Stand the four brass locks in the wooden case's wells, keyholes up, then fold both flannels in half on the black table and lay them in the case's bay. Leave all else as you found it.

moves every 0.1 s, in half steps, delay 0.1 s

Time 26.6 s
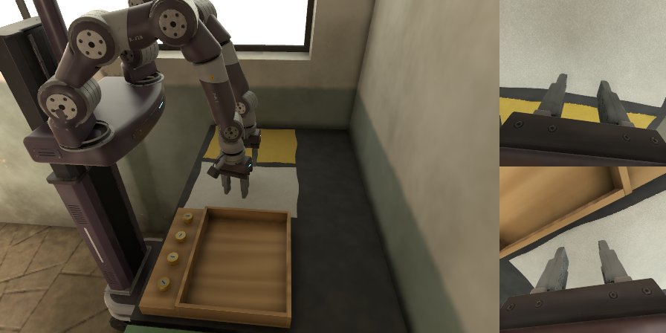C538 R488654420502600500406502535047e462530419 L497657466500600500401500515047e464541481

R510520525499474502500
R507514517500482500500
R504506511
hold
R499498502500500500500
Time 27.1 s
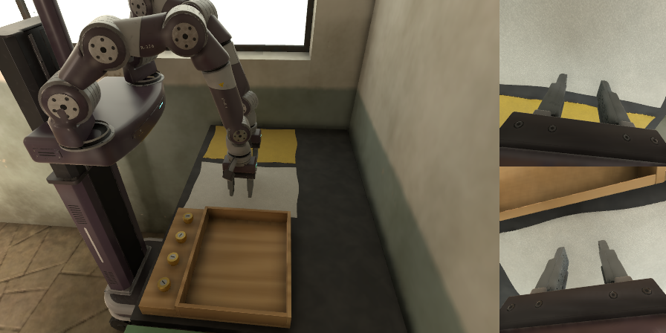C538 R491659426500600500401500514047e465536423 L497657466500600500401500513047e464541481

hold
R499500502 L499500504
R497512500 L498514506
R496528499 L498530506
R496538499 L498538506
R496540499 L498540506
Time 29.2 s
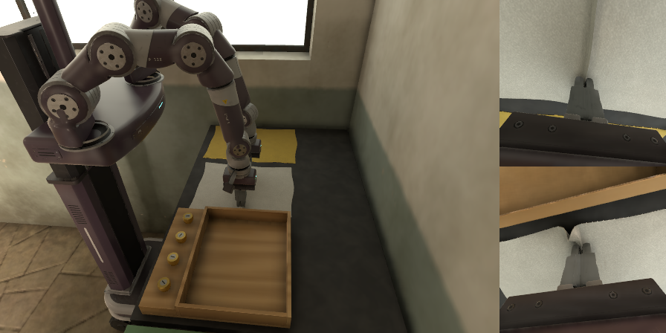C538 R491670425500600500401500515003e469545423 L497668467500600500401500515002e467549480

R496472502 L497474503
R496480502 L497480503
hold
hold
hold
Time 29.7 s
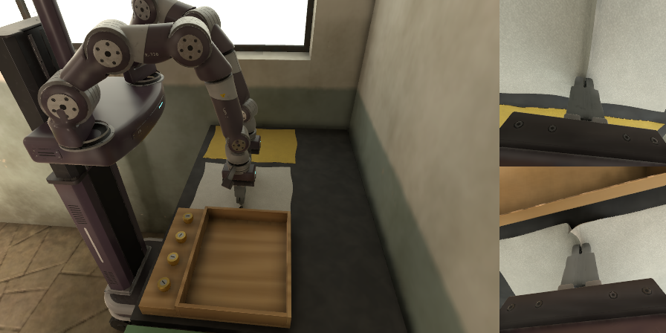C538 R490666425500600500401500515002e467542423 L497664467500600500401500515002e466546481

hold
hold
R513472501 L511472499
R528446498 L528446498
R541426496499498502500 L540426497500498500500
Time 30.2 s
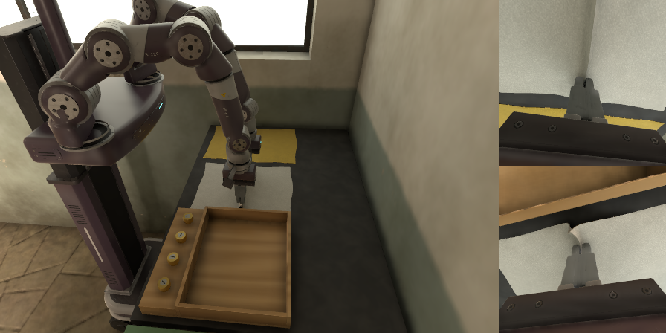C538 R492664425500600500401500515002e467540422 L498662467500600500401500515002e466545481

R549412495 L546414496500496500500
R552406495500498500500 L551408497500496500500
R552406495500496500500 L551406497
R551408497 L549406495500498500500
R548412497500496500500 L545414497500496500500
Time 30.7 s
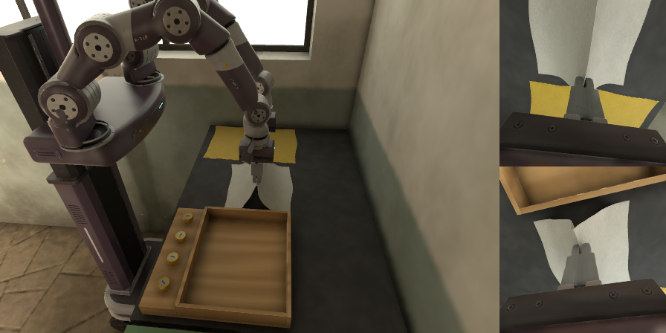C538 R505641423500600500401500513002e463527420 L511639465500600500401500513002e465533484

R524440500 L524442500
R497476503 L496476502500498500500
R465518507 L462516507
R440550508 L438550510
R430564510 L430564510
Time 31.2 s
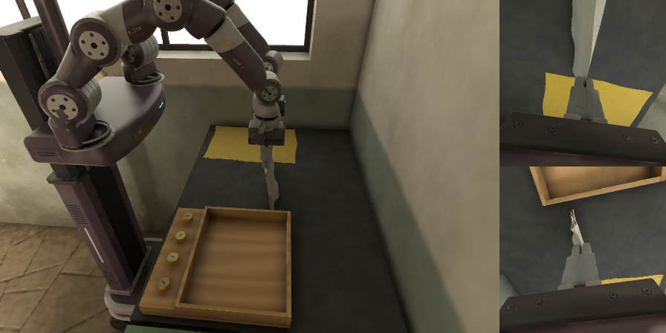C538 R509631423500600500401500511002e460522419 L513629465500600500401500511002e463527485

R430564510 L430566510
R431564509 L430566510
R433564510 L430564510
R431564509 L430562510
R431564509 L430564510
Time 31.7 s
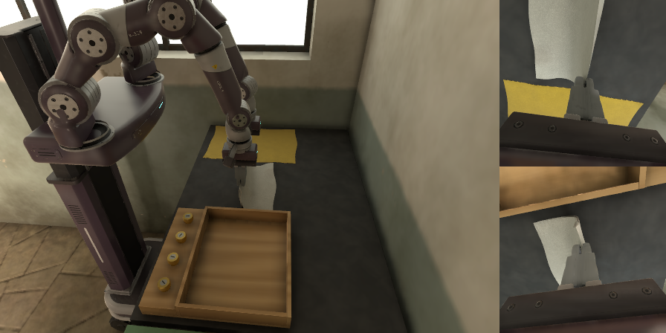C538 R490649425500600500401500511002e461527422 L495648467500600500401500511002e460532483

R430564510 L431564512
R434560509 L434560511
R442544508e498540511 L441546509e501522490
R454526507500500500520e498526511 L450528509500500500520
R459510507e503510508 L458510508e483508495
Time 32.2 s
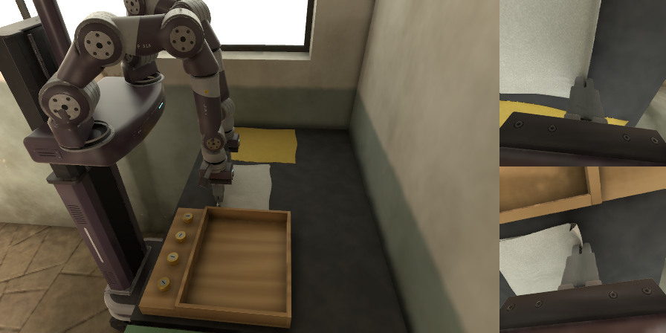C538 R472666427500600500401500511002e462539426 L477665469500600500401500511002e459541479

R462494507500500500540e496496507 L464494508500500500537
R471468509500500500525 L472468510
R484448518 L484448518
R510458549 L510458546
R536480580 L537480576
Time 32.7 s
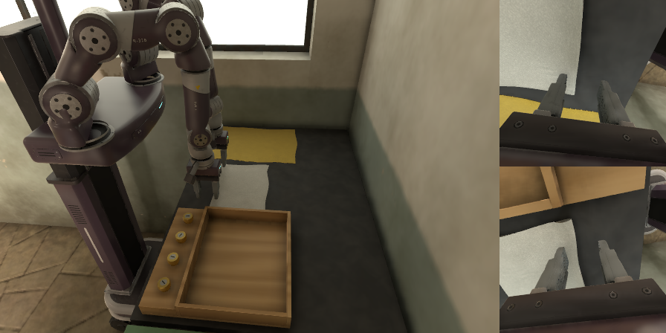C538 R464662429500600500401500511047e459534429 L469661472501600500401501511047e454536480

R549494593 L552494589
R552498596e505512558 L554496590e518502537
R550496595500502500500 L551496590500502500500e518506567
R546496593 L550496592e523508568
R547498595 L550496592
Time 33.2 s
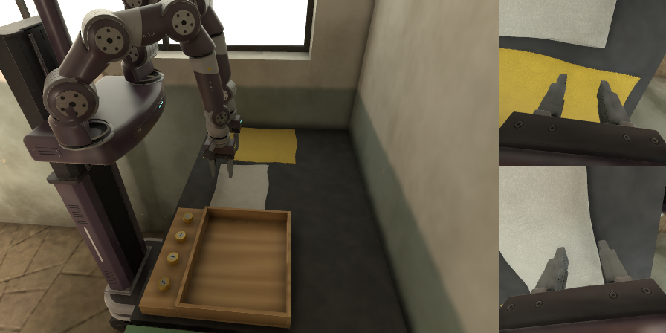C538 R476659453500600500401500512047e457534444 L481658494500600500401500512047e460534498

R550496595 L551494590
R549498593 L553496592503502500500
R549498593501502498500 L553498592
R549498593 L553498592500502500500
R546498591 L550496589
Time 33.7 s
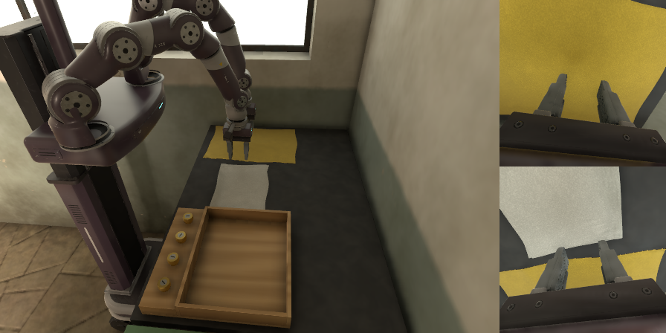C538 R490660478500600499401500513047e457544456 L495658519500600500401500513047e465537515

R537498576 L540496575
R528498553 L529498558
R515496529 L515498532
L505496510
hold
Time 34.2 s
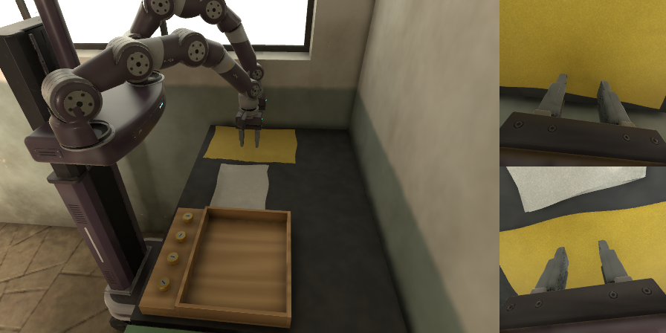C538 R499659495500600499401500513047e457556463 L504658536500600499401500513047e468542525

R498498499
hold
hold
R500500500
L498498499
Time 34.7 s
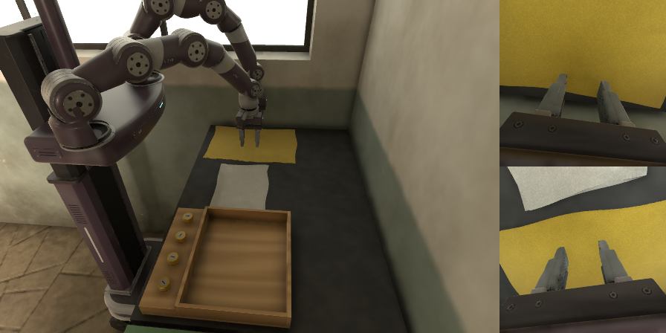C538 R499660495500600500401500513047e457556463 L505657536500600500401500513047e468542525

R498498499
hold
hold
hold
R498514499 L500514503
R497530497 L500530503
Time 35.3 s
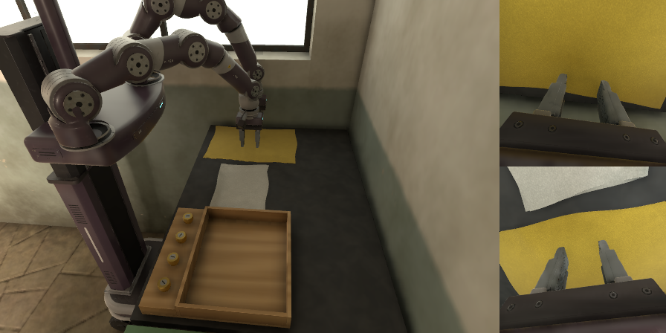C538 R499660495500600500401500513047e457556462 L505657536500600500401500513047e468542525

R497538497 L500540503
R497538497 L502540504
R498530499500502500500 L499530504
R498520499500502500495 L499518502501500498495
L497506500
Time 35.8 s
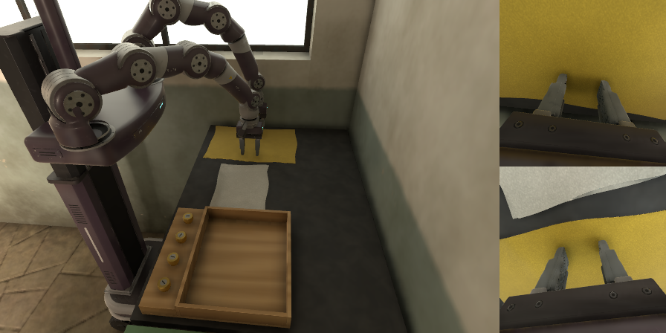C538 R499670494500600500401500514047e458565463 L505667536499600500401500513047e471550526

R497504500500500500490 L494504500500500500490
R497504500500500500490 L496502499499502502490
R497504500500500500490 L497502500499502502490
R497504500500500500490 L497502500499500502490
R498504499500500500490 L494502500499500502490
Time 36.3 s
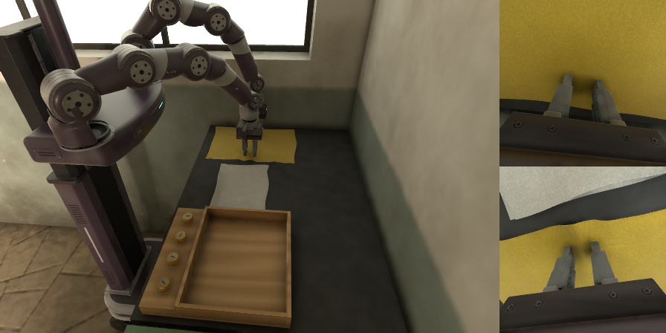C538 R499670494500600500401500514027e458565463 L506668536501600500401501514023e471551526

R498504499500502500490 L494502500500502500490
R498504499500502500491 L494502500500502500494
R497502500500500500493 L494502500500500503494
L497500500499500502495
R498498499498500499495 L497496500
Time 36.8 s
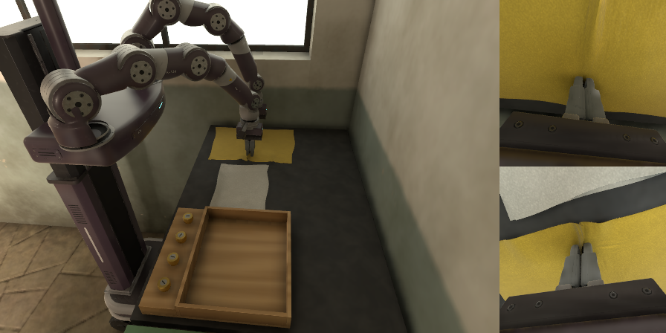C538 R499670494500600501401500515005e458565463 L505668536501600500401500515004e471551526

R497492500 L497490500
R496480499500502500500 L497480500
R496474499 L497474500500502500500
R497480500 L497482500
hold
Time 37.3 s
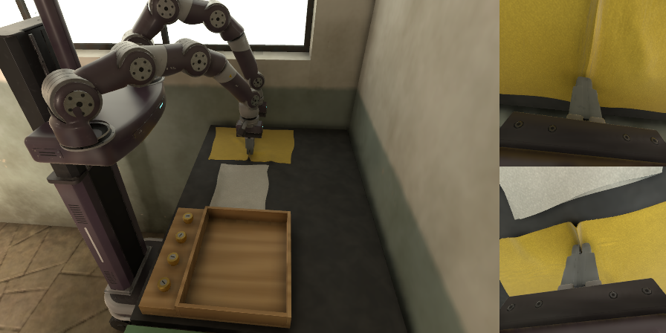C538 R499667494500600500401500516002e458562462 L505665536500600500401500515000e470548526

hold
hold
L499492502500500500540
L499492502500500500540
L497506500500500500540
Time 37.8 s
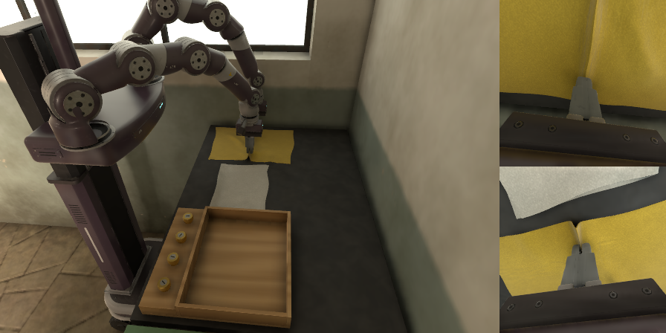C538 R499666494500600500401500516002e458561462 L505664536500600500401500516000e470547526

L496522499500500500519
L497524500
L497518500500500500495
hold
L496504502500500500490
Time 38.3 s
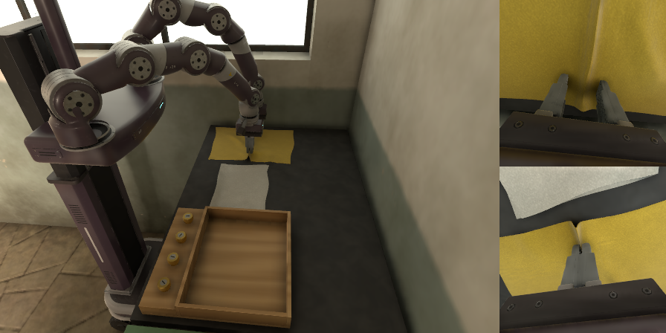C538 R499666494500600500401500516002e458561462 L505668536500600500401500516041e471551526

L496504502500500500490
L494504500499500502490
L494504500499500502490
L496504502500502500490
L496504502502502501490
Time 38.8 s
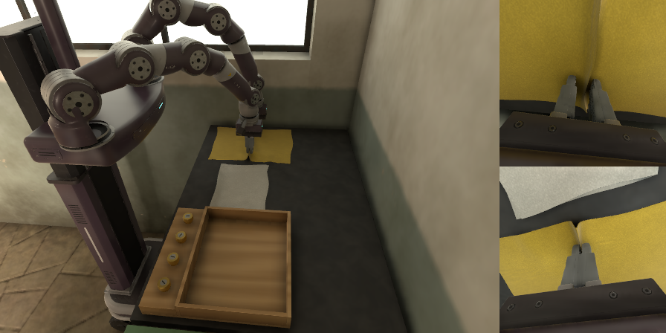C538 R499666494500600500401500516002e458561462 L505668536501600500401501516023e471551526

L496504502500500503493
L496504502499500502493
L497502500
L497498500
L497492500500502500500
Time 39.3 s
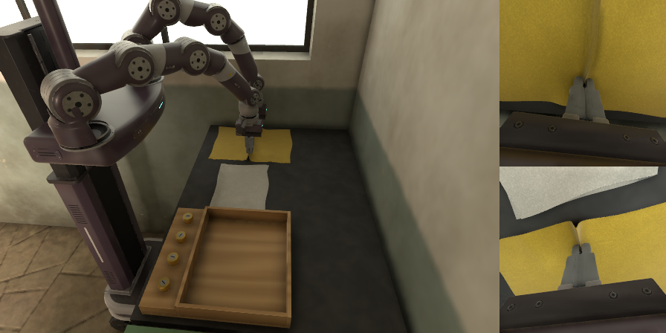C538 R499666494500600500401500516002e458561462 L505668536500600500401500517004e471551526

L499482502500502500495
L499474502
L497480500
hold
hold
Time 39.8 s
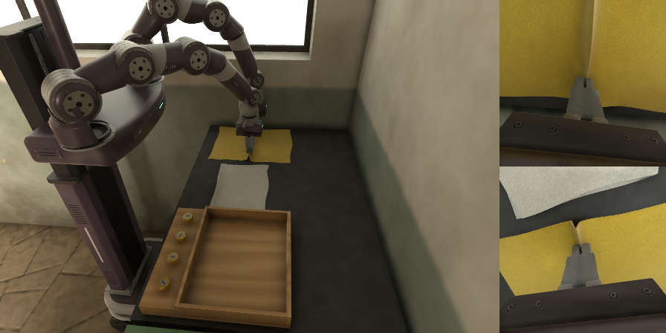C538 R499666494500600500401500516002e458561462 L505664536500600500402500517002e470548526

hold
R513474498501500498500 L513472501
R530446497504498493500 L527446500500498500500
R541424496505498491500 L537424495500496500500
R545414494506498490500 L545412494501496498500
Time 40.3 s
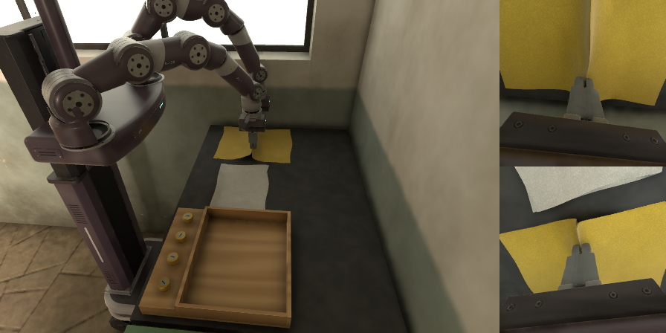C538 R503659494503600502401503515002e459557461 L509657536500600500401500516002e470544525

R551408494508496488500 L548408494500496500500
R551408494508496488500 L549406495498496499500
R551408494505498488500 L549406495498496499500
R546412496505498488500 L544412496500496500500
R523440499502498491500 L520442499500496500500
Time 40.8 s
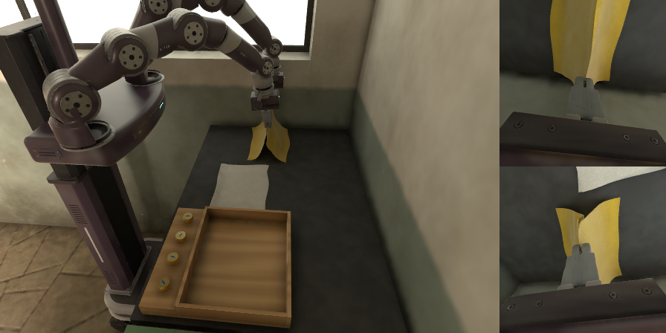C538 R518634492514599509402513513002e459543455 L523631534501600500401501512002e469532522

R494478500501498496500 L492478503
R463520505499498502500 L461520508500498500500
R441550509496500507500 L440550508
R430564510495500509500 L431564509
R428566509495500509500 L428566509499500502500
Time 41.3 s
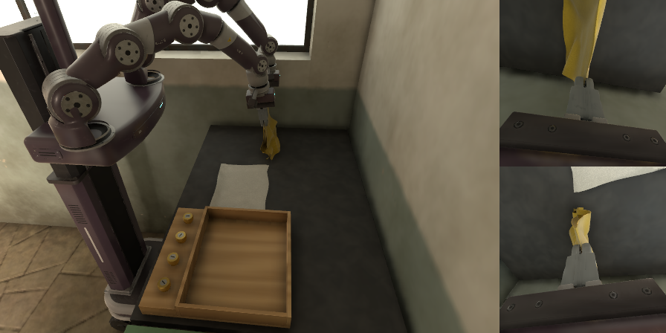C538 R511637493513599509401512512002e457538455 L515634535502600501401501511002e466529522

R431566509495500509500 L428566509
R431564509495500509500 L430564507
R430564507495500509500 L430564507
R431564509495500509500e494518510 L428564509e491536513
R431564509493500508500 L428564509
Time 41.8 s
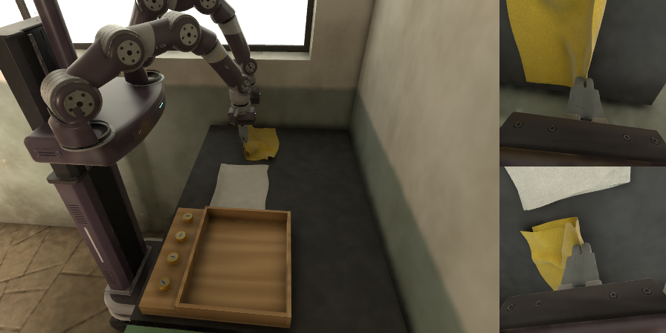C538 R492656495505600504401504511002e454545462 L496653537501600500401501511002e464534526

R433560510493500508500 L432560507502500501500
R444546506 L444544506
R454528504499500502520 L454528504500500500520
R462512504 L462512504
R468498504 L468496504
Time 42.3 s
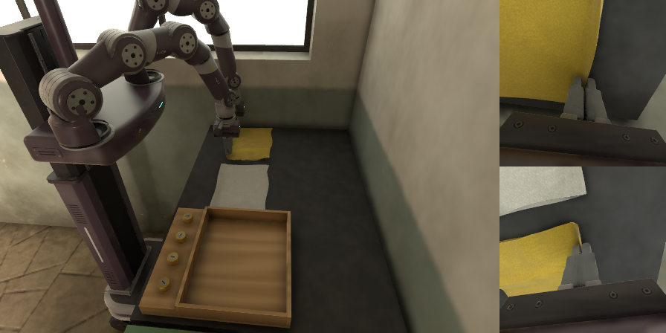C538 R477669497500600500401501511016e450552469 L481666539500600500401500511021e461543530

R468482504 L469482505
R473468503500500500520 L473470503500500500520
R492460503500500494500 L490460499504500493500
R509460502498500487500 L507458495506500487500
R513472501496500486500 L512472495506500487500
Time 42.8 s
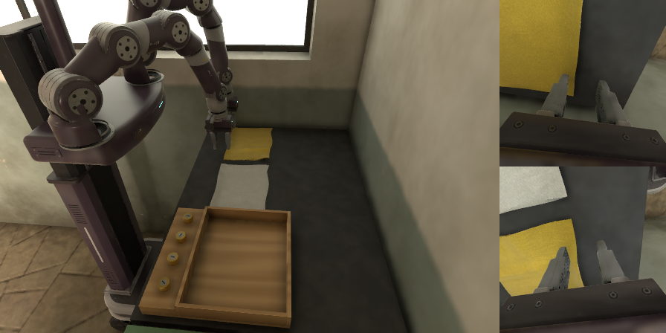C538 R472662498504600500401504511042e445546470 L476660539504600502401504511042e457537530

R513486501498500487500 L511486496505500488500e486490488
R509496502 L507494498502500491500e489500491
hold
hold
hold
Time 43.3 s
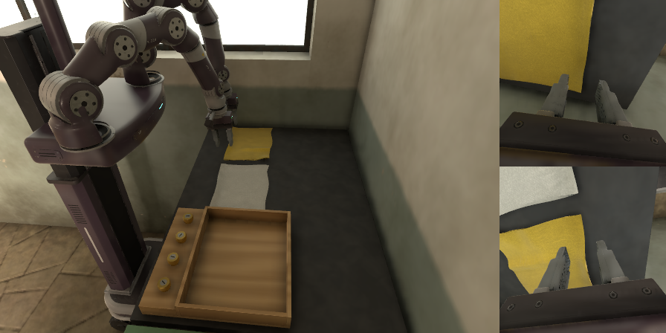C538 R474660498511599499401511511042e443543470 L478657538512599506401511511042e453534527

R497512503 L500514503
R498526506 L502530507500502500500
R498534509500502500500 L502536510
R499534510 L502536507500502500500
R499528504 L499530504
